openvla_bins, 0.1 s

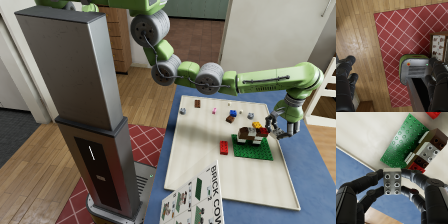R 438 80 815, 0 77 64, -47 -57 67, 25, tips 18 -19 145, 18 21 146, -18 21 145, -18 -20 145. L -465 -413 1376, -1 76 65, 95 21 -23, 126, tips 18 74 147, 18 -74 147, -18 -74 147, -18 74 147. Base. Camera 1580, 1 -76 -65

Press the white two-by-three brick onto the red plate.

125 124 129 128 139 138 20 128 128 128 128 128 128 128 128 128 128 128 128 128 128 128 128 128 128 255 128 128 128 128 128 128 128 128 128 128 128 128 128 128 128
